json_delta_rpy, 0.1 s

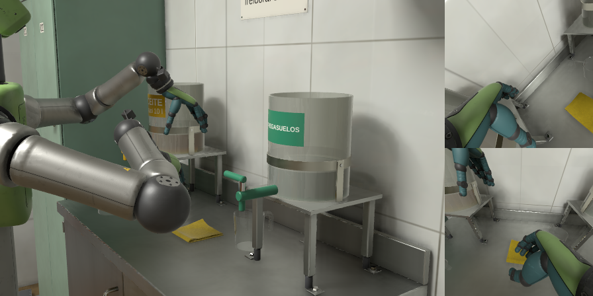R 433 55 159, -5 56 -83, 100 7 -2, 35, tips 15 21 124, 21 71 126, 4 71 125, -12 72 122, -27 75 109. L 552 234 272, 0 0 -100, -100 -1 0, 96, tips 15 12 123, 21 -106 124, 4 -106 125, -13 -107 122, -28 -104 102. Camera 175 -1169 481, 33 93 -18, 94 -33 -1

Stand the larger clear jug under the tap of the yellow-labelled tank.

{"right": {"position": {"x": -6.3, "y": 21.2, "z": -7.8}, "rotation": {"roll": 3.5, "pitch": 0.2, "yaw": 0.1}, "grip": 0.33, "thumb": {"thumb_x": 0.0, "thumb_y": 3.4, "thumb_z": 0.0}, "little": {"little_x": 0.2, "little_y": -1.4, "little_z": 0.0}}}
